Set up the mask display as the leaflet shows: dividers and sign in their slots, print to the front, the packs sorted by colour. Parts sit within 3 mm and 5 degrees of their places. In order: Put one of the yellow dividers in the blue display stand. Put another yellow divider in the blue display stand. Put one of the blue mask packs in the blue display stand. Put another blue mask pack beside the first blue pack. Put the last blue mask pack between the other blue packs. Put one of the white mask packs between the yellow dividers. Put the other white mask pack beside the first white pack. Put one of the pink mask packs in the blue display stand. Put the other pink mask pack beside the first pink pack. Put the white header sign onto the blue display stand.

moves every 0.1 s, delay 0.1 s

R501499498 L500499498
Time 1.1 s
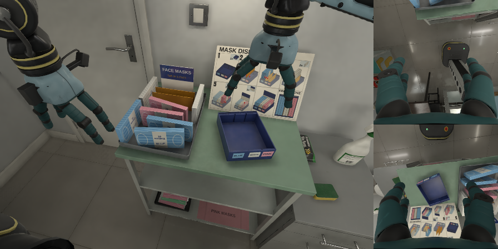C545 R542559334500600500406500534112t519434631i519566631m481566631r481434631e577515266 L442567316500600500594500466112t519566631i519434631m481434631r481566631e383537274 E519545

R501497498 L500497498
R501490498e498492501 L500490498e500490500
R500481498e498483501 L501481498e500480500
R500473498e498475501 L501473498e500472500
R501471498e499473501 L501471498e500470500
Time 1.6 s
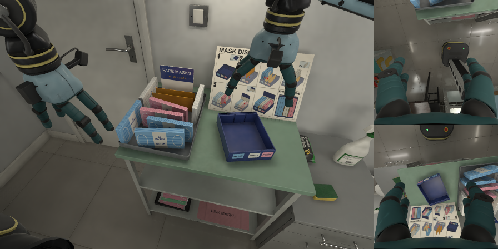C545 R542558334500600500406500534112t519434631i519566631m481566631r481434631e576515266 L442566316500600500594500466112t519566631i519434631m481434631r481566631e383537274 E519545

R501475498e500474501 L500474498e500475501
R501483499e500482501 L500483499e500483501
Le500492501
hold
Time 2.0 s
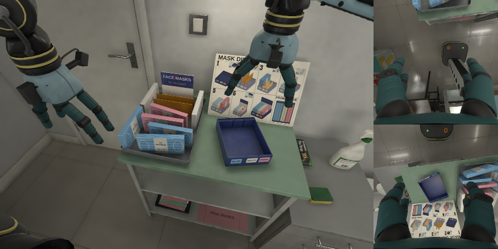C545 R542559334500600500406500534112t519434631i519566631m481566631r481434631e576515266 L442567316500600500594500466112t519566631i519434631m481434631r481566631e383537274 E519545

hold
hold
hold
B502500498
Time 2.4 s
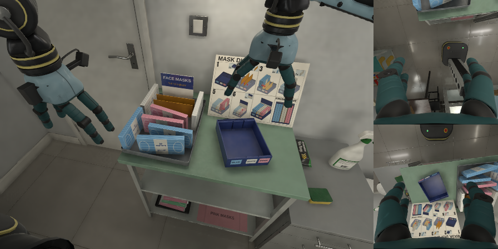C545 R542559334500600500406500534112t519434631i519566631m481566631r481434631e576515266 L442567316500600500594500466112t519566631i519434631m481434631r481566631e383537274 E519545

B508499490
B518497477
L503500501 B529495463
B539493451
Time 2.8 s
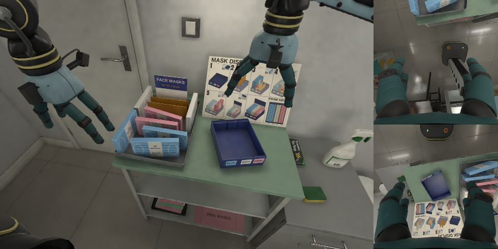C545 R543558334501600500406500534112t519434631i519566631m481566631r481434631e578516268 L442567317501600500594499466112t519566631i519434631m481434631r481566631e385537276 E519545

B546491443
B550490438
B551489436
B550490437
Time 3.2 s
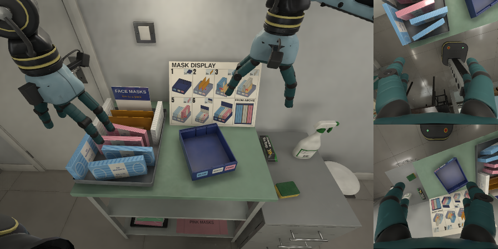C545 R542559334500600499406500534112t519434631i519566631m481566631r481434631e574515265 L442567316500600500594500466112t519566631i519434631m481434631r481566631e381537268 E519545

B546491442
B540492450
R499499496 B531494460
B521496473
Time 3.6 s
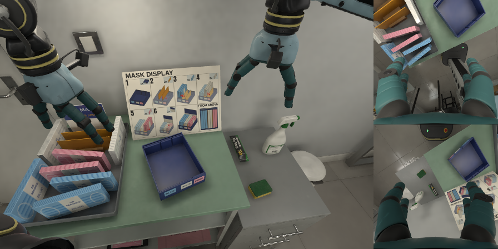C545 R542559333500600499406500534112t519434631i519566631m481566631r481434631e574515264 L442567316500600500594500466112t519566631i519434631m481434631r481566631e381537270 E519545

B510498487
hold
hold
hold
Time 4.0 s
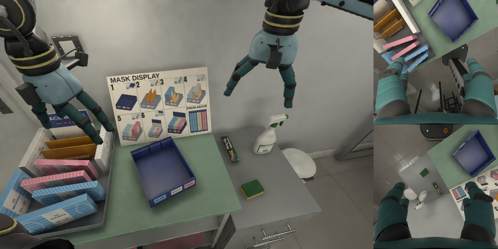C545 R542558333500600500406500534112t519434631i519566631m481566631r481434631e577515266 L442567316500600500594500466112t519566631i519434631m481434631r481566631e383538274 E519545

hold
hold
hold
hold
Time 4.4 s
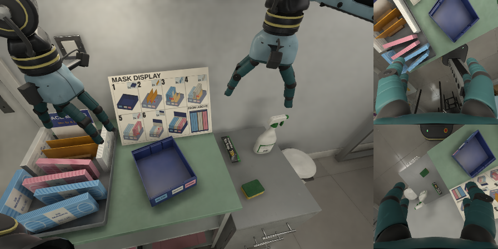C545 R542559334500600499406500534112t519434631i519566631m481566631r481434631e576515266 L442567316500600500594500466112t519566631i519434631m481434631r481566631e383537274 E519545

hold
hold
hold
hold
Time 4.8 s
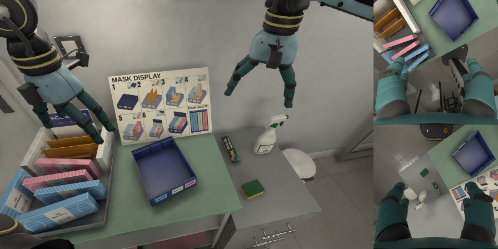C545 R542559334500600500406500534112t519434631i519566631m481566631r481434631e577515266 L442567316500600500594500466112t519566631i519434631m481434631r481566631e383537274 E519545

E501500
E514504
E542512
E575522
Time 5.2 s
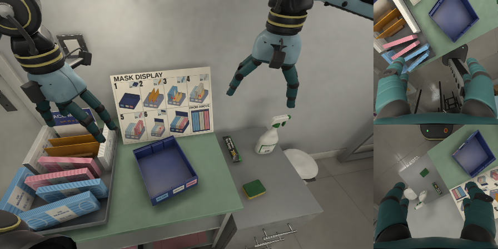C546 R548558332500600500408500539112t519434631i519566631m481566631r481434631e578515262 L447566319500600500592500461112t519566631i519434631m481434631r481566631e386537281 E522546

E600529
E605530
E588525
E556516
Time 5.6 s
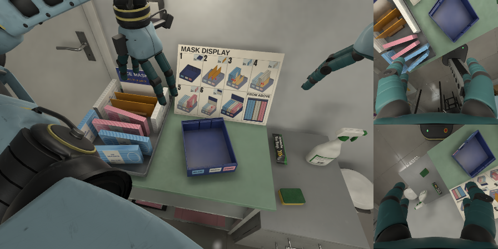C553 R586556306500600500431500572112t519434631i519566631m481566631r481434631e586512230 L488564335500600500569500428112t519566631i519434631m481434631r481566631e417534324 E546553

hold
hold
hold
hold
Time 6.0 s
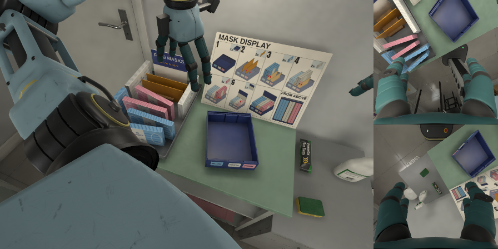C554 R593555298500600500438500579112t519434631i519566631m481566631r481434631e586512222 L498563336500600500562500421112t519566631i519434631m481434631r481566631e426534332 E551554

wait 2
R504499478 L495504507500492500500t500493500i500507500m500507500r500493500e493496494
R508499458 L490509517500484500500t500488500i500512500m500512500r500488500e487484485
R512499441 L486512524500477500500t500488500i500512500m500512500r500488500e484475478
R514498434 L484512527501475500500t500489500i500511500m500511500r500489500e485476478
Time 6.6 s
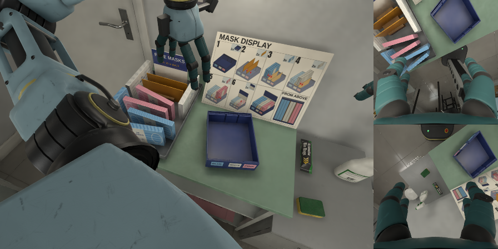C554 R594555293500600500438500579112t519434631i519566631m481566631r481434631e589510216 L498565338500600499567499425105t519560631i519439631m481439631r481561631e425532330 E551554

R514499432 L484513528501474500500t500489500i500511500m500511500r500489500e488482482
R514499433 L484514530501473500500t500489500i500511500m500511500r500489500
R513500434 L484515531501473500500t500489500i500511500m500511500r500489500
R513500438 L484514531501473500500t500489500i500511500m500511500r500489500
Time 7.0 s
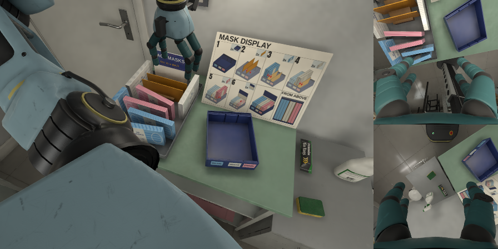C554 R598555273500600501438500579112t519434631i519566631m481566631r481434631e596509197 L493569347500600499585499447078t519546631i519452631m481452631r481548631e421526324 E551554

R509500453 L484514530501474501500t500489500i500511500m500511500r500489500
L484513529501474501500t500489500i500511500m500511500r500489500
L484514529501474501500t500488500i500512500m500512500r500488500
L484515530501473500500t500488500i500512500m500512500r500488500
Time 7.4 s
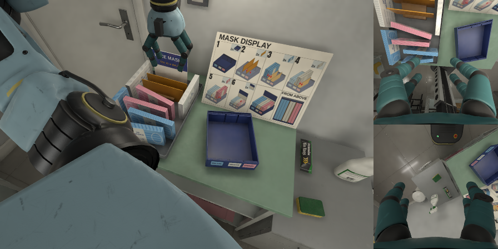C554 R601555258500600501438499579112t519434631i519566631m481566631r481434631e598511182 L488574357500600499596499473053t519533631i519464632m481464632r481536631e420524323 E551554

L484516530501473500500t500487500i500513500m500513500r500488500
R500500498500500500500 L484515529501474500500t500489500i500513500m500513500r500487500
L484515528501474500500t500494500i500508500m500508500r500489500
L485515528501474501500t500496499i500506499m500506499r500494499
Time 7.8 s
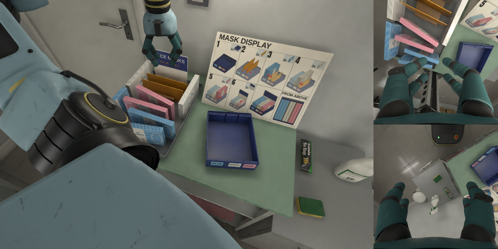C554 R601555257500600500438500579112t519434631i519566631m481566631r481434631e598511181 L484579367501600499600499502024t519518632i519478632m481478632r481522632e421523323 E551554

L485516528501474501500t500497499i500504499m500504499r500496499
L486517528501474501500t500493498i500510497m500510497r500492497
L485518528501474500500t500498500i500504499m500504499r500496499
L486518527501473500500t500495498i500509497m500509497r500491497
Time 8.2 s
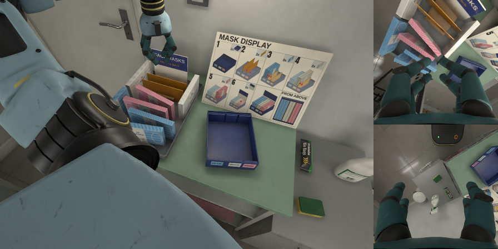C554 R601555257500600500438500579112t519434631i519566631m481566631r481434631e598511181 L479584377500600499595500530012t519513630i519485631m481485631r481515631e422525325 E551554

L486519526501474500500t500503501i500498501m500498501r500502501
L486519526501474500500
L487521526501474500500i500495502m500495502r500505502
L487522525501474500500i500497501m500497501
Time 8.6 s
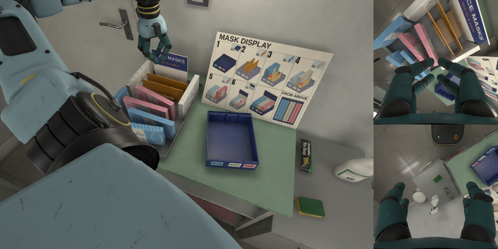C554 R601555257500600500438500579112t519434631i519566631m481566631r481434631e598511180 L475590386501600499583500556008t519512630i519489630m481489630r481511630e424528328 E551554

L488524523501473501500
L488525522501474501500
L489527520501474501500
L490530517501475500500
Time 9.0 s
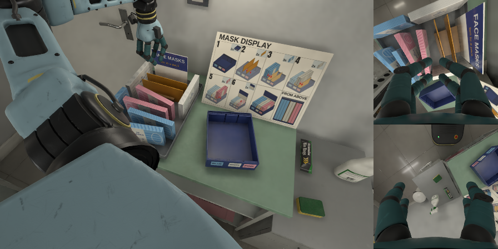C554 R601555257500600500438500579112t519434631i519566631m481566631r481434631e598511180 L471598394500600499563500578012t519514631i519486631m481486631r481514631e426533332 E551554

L493540512501479500500
L496549507501485500500
L498556503501491500500
L500555500
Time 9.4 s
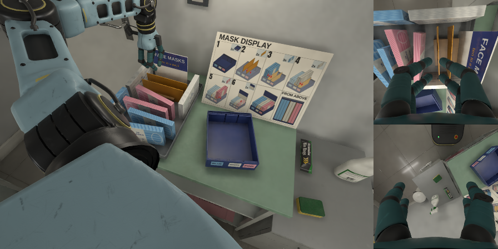C554 R601555257500600500438500579112t519434631i519566631m481566631r481434631e598511180 L468610399500600500542500591012t519514631i519486631m481486631r481514631e428541334 E551554

L500541499
hold
hold
hold
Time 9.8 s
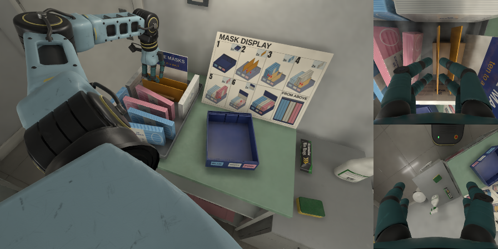C554 R601555257500600500438500579112t519434631i519566631m481566631r481434631e598511180 L468624399501600500539500592012t519514631i519486631m481486631r481514631e430548335 E551554

hold
L500499498
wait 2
L500498497
R500499497
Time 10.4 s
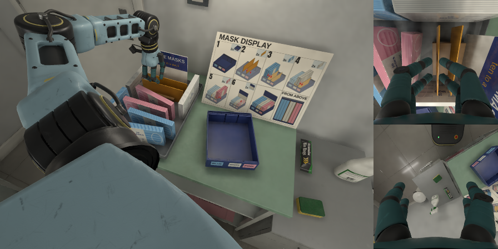C554 R601555257500600500438500579112t519434631i519566631m481566631r481434631e598511180 L468625399500600500539500592012t519514631i519486631m481486631r481514631e430548336 E551554

hold
hold
hold
hold
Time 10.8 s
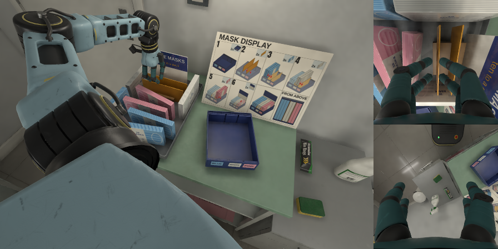C554 R601555256500600500438500579112t519434631i519566631m481566631r481434631e598511180 L468624399500600500539499592012t519514631i519486631m481486631r481514631e430548336 E551554

L500508502
L500517506500500501500
L500525506
L500527503
L500526500
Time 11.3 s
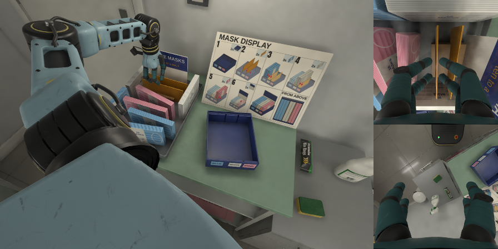C554 R601555256500600500438500579112t519434631i519566631m481566631r481434631e598511180 L468629401500600500539500592012t519514631i519486631m481486631r481514631e431553336 E551554

L500522498
L500514498
L500507498500500500500
hold
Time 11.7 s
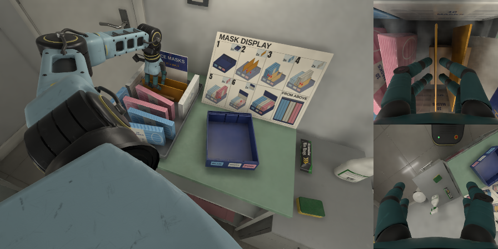C554 R601555256500600500438500579112t519434631i519566631m481566631r481434631e598511180 L468636401500600500539500592012t519514631i519486631m481486631r481514631e433558336 E551554

Lt500495500i500504500m500504500r500495500
hold
Lt500495500i500505500m500505500
Lt500495500i500505500m500505500r500495500
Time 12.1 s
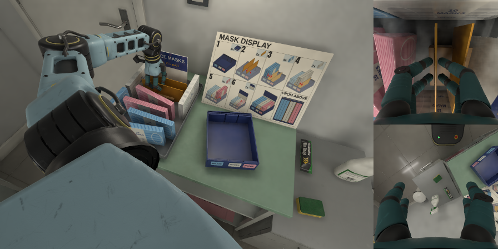C554 R601555256500600500438500579112t519434631i519566631m481566631r481434631e598511180 L468637401500600500539500592007t519511631i519488631m481488631r481511631e433559337 E551554

Lt500495500i500505500m500505500r500495500
Lt500498500i500505500m500505500r500495500
Lt500495497i500508496m500508496r500492496
Lt500484491i500524486m500524486r500477486
